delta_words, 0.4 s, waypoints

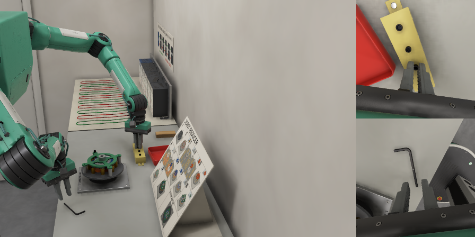R -394 780 1234, 9 99 10, -74 13 -66, 22. L -173 801 1680, 0 100 0, -95 0 33, 8. Base. Camera 843, 0 37 93, 100 -1 0

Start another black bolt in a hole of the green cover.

R right 0 L left 4 up 43 near 13 ccw 16 close 8 B500500500
